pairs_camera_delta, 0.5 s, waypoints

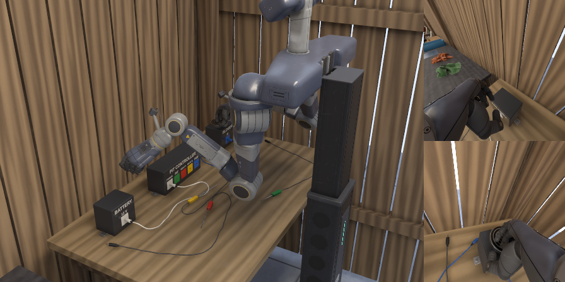R 29 -76 2241, -37 87 32, -30 -44 85, 12, tips 17 28 107, 17 66 108, 6 44 74, -10 40 66, -21 39 60. L -269 93 1643, -26 63 74, 83 -25 50, 12, tips 18 -28 106, 18 -66 108, 6 -44 74, -9 -40 66, -21 -39 60. Base. Camera 1048, -1 -90 -44

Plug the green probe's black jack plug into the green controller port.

R: position x=+5 y=+17 z=+4 rotation rx=+1.8 ry=-2.1 rz=-5.5 grip=+1 thumb thumb_x=+0 thumb_y=+0 thumb_z=+0 index index_x=+0 index_y=+0 index_z=+0 middle middle_x=+0 middle_y=+0 middle_z=+0 ring ring_x=+0 ring_y=+0 ring_z=+0 little little_x=-1 little_y=+0 little_z=+0 | L: position x=+0 y=+0 z=-1 grip=+1 thumb thumb_x=+0 thumb_y=+0 thumb_z=+0 middle middle_x=+0 middle_y=+0 middle_z=+0 ring ring_x=+0 ring_y=+0 ring_z=+0 little little_x=+0 little_y=+0 little_z=+0 | base forward=+0 left=+0 turn_left=+0.0
